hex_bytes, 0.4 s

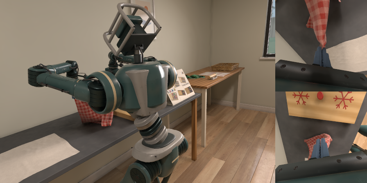R -198 260 1273, -13 98 12, 90 17 -39, 2. L -444 292 1135, -13 98 13, 5 14 -99, 2. Base. Camera 1336, -2 25 97, 100 8 0

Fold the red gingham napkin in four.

89B4CD65A92385C94CF3C5BE7E95868E6745537FFF800800800
